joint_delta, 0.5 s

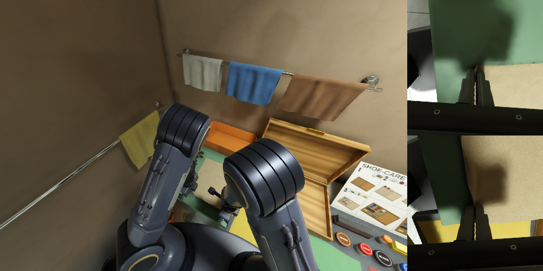R joints -65 54 -30 133 37 11 -69, 270 -31 18, 6 -1 -100, 96 -26 6, 2. L joints -44 49 -45 134 -118 -15 23, 324 168 18, 6 -2 -100, 96 -26 6, 2. Torso joints 580. Base. Head 15 45. Camera 51 22 736, 68 18 -71, 26 -97 0

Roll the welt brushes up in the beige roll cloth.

R497502502499497505509502 L506496505507503508493501 B500500500 E501500
